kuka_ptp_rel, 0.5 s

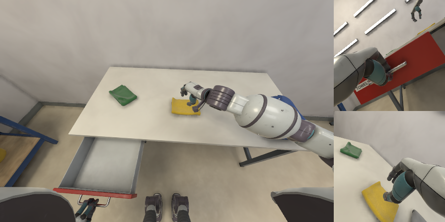R joints 54 57 -57 131 22 -57 51, 603 -118 981, 28 13 -95, 87 38 31, 45, tips 21 25 153, 30 90 155, 6 91 155. L joints 16 68 -113 105 -94 -104 143, 90 391 708, 70 -4 -71, -71 4 -70, 0, tips 21 -52 152, 29 -64 154, 6 -62 153. Torso joints 524. Base. Head 0 55. Camera 154 1 1488, 57 0 -82, 0 -100 0

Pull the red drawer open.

L: PTP_REL {A1 -1.34, A2 -0.58, A3 -0.18, A4 -0.97, A5 -0.53, A6 -1.34, A7 0.16}
